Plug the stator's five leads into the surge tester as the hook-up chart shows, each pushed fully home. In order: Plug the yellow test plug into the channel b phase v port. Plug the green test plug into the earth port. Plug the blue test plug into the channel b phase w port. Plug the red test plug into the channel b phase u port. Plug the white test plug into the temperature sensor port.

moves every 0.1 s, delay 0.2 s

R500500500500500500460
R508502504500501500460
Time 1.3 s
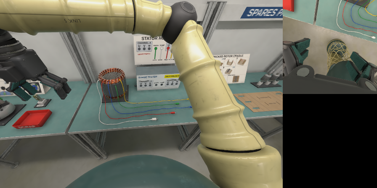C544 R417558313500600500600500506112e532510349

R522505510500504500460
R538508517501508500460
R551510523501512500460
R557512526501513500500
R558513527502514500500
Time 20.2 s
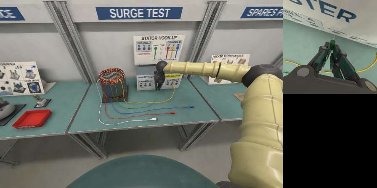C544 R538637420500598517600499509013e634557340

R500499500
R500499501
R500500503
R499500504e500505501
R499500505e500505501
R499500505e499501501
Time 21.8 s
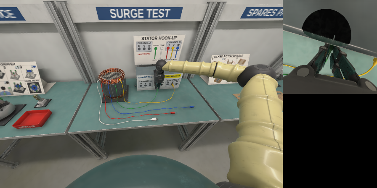C544 R538637426500599516600499509013e632558343

hold
R500500501
R500500498
hold
R500499498
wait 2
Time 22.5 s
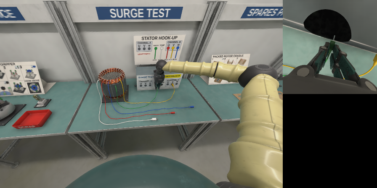C544 R538637425500598518600499509013e632558342

R500499499500500500518
R500499500
hold
hold
hold
hold
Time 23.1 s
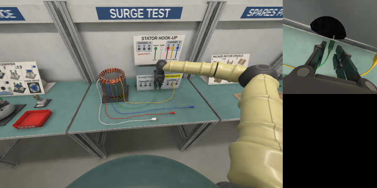C544 R538637426499598518600499509031e632558342

hold
R505493489
R513486478500502500500
R523485471500511500500
R529489469499520500500
R532494471499524500500e528501475
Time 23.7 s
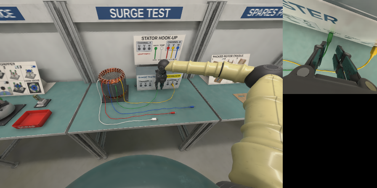C544 R542633419500598518600499505031e636557339

R534496473499526500505e525502476
R535498473499527500500e526501474
R534499474500526500500
R534501474500526500500
R535502475499526500500
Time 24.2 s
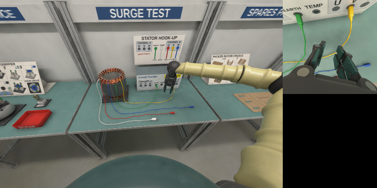C544 R560630404507598516592500460036e650556325

R535502476499526500500
R535504476499527500500
R535506476499527500500
R535507476499526500500
R535509477500526500500e519511470
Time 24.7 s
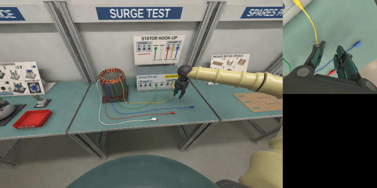C544 R581633389514598510558500418036e665559307

R534511478500525499500e517514472
R532515479499525499500
R527517483499522500500
R518517488500515500500
R509514494500507500500
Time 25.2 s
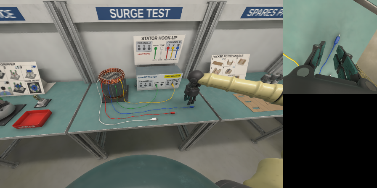C544 R598638379517598503518500402036e672564294

R503508498
hold
hold
R499499499
hold
R499503500
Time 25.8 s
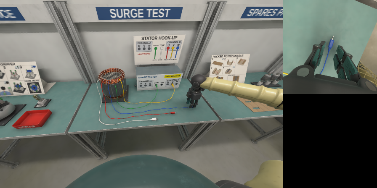C544 R602643376517599501508500400036e674566290

R499508500500501500500
R500512500
R500514500
R500512500
R499508500
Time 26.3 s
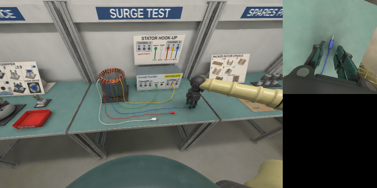C544 R602647376517599501507500400036e674567290

R499504500
hold
R499502499500500499490
R499502499500500499490
R499502499500500500490
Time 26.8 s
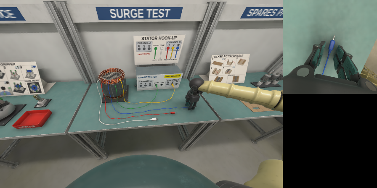C544 R602650376517599501508500400036e674567291

hold
R500502500500500500490
R500502500500500500474
hold
hold
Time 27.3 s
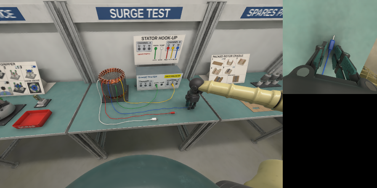C544 R602650376517599501508500400026e674567291

hold
hold
R499492501500495500500
R499483503500488500500
R497476508500482500500
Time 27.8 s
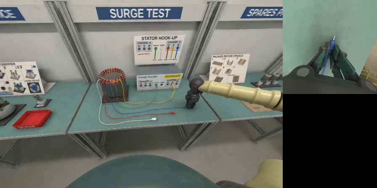C544 R602649376517599502511500401013e674567291

R495475512500477500500
R493477517500474499500
R493481520500474499500e497496507
R493483523500474500500
R492487524500474500500
